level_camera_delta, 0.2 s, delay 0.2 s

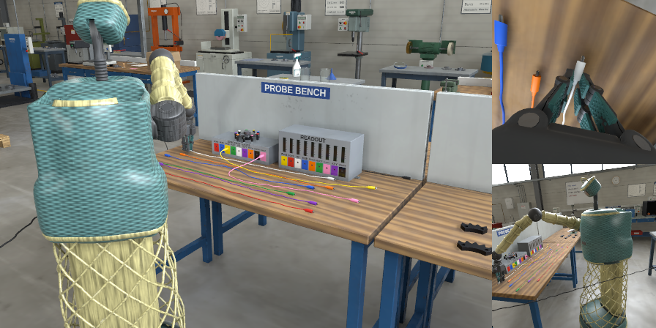R -354 746 2528, -7 100 5, 57 0 82, 13. Base. Camera 774, -1 32 95, 100 2 0

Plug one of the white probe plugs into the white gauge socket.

R527437476500529500494 B500500500
